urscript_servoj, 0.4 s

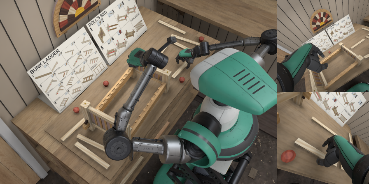R joints 81 104 -98 132 48 -42 50, 389 -375 47, 0 0 -100, 100 -6 0, 33, tips 15 13 124, 15 80 126, 6 43 74, -10 41 66, -21 39 60. L joints 114 42 -51 116 89 -103 70, 385 67 464, 5 -24 -97, -99 14 -8, 13, tips 15 -27 125, 15 -67 125, 7 -44 74, -10 -40 66, -21 -39 60. Torso joints 250. Base. Camera -37 678 1320, 34 -47 -82, -81 -58 0
servoj([1.4188, 1.8179, -1.7029, 2.3053, 0.8316, -0.7410, 0.8809]) # right
rq_move(166) # right
set_thumb([0.015, 0.013, 0.124]) # right
set_index([0.015, 0.080, 0.126]) # right
set_middle([0.006, 0.043, 0.074]) # right
set_ring([-0.010, 0.041, 0.066]) # right
set_little([-0.021, 0.039, 0.060]) # right
servoj([1.9813, 0.7287, -0.8863, 2.0208, 1.5522, -1.7919, 1.2239]) # left
rq_move(219) # left
set_thumb([0.015, -0.027, 0.125]) # left
set_index([0.015, -0.067, 0.125]) # left
set_middle([0.007, -0.044, 0.074]) # left
set_ring([-0.010, -0.040, 0.066]) # left
set_little([-0.021, -0.039, 0.060]) # left
set_torso([0.250])
set_base([0.000, 0.000, 0.0000])

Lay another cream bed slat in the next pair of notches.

servoj([1.3927, 1.7953, -1.7400, 2.2719, 0.7646, -0.6945, 0.9240]) # right
rq_move(190) # right
set_thumb([0.015, 0.020, 0.124]) # right
set_index([0.015, 0.073, 0.126]) # right
set_little([-0.021, -0.039, 0.059]) # left
set_base([0.000, 0.000, 0.0004])
